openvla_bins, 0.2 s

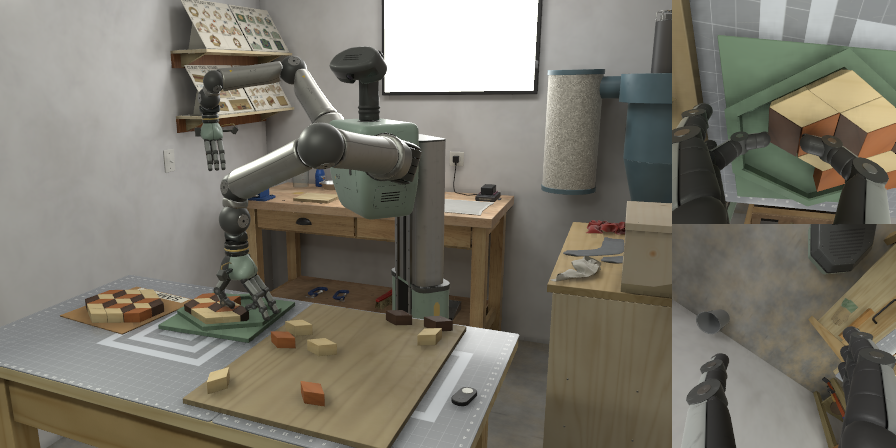R -442 -218 2215, 2 97 23, 33 21 -92, 126, tips 0 -75 145, 23 74 147, 0 74 147, -23 74 147. L -241 216 1550, 3 97 22, -93 -6 37, 30, tips 0 26 129, 23 -84 142, 0 -22 131, -23 -87 141. Base. Camera 1570, -2 -97 -23

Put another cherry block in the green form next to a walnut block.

128 128 128 128 128 128 255 128 128 128 128 128 128 128 128 128 128 128 128 130 121 124 128 126 127 78 128 131 128 128 120 123 128 124 128 128 121 123 128 128 128
